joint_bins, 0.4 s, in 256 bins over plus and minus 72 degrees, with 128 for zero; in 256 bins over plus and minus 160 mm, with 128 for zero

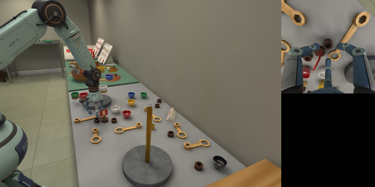R joints -24 43 106 -6 25 -59, 426 203 67, 0 0 -100, 2 100 0, 53, tips 0 -34 147, 29 17 147, -29 17 147. Torso joints 301. Base. Camera 291 -719 595, 39 83 -40, 91 -42 2

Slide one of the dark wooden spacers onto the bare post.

128 133 126 127 125 128 95 128 128 128 128 128 128 128 128 128 128 128 128 128
